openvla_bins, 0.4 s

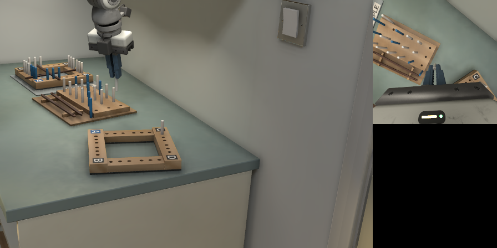R -195 -141 1346, 5 82 58, 94 16 -30, 6. Base. Camera 1303, 5 -93 -36

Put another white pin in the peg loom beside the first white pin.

177 151 72 128 128 128 0 128 128 128
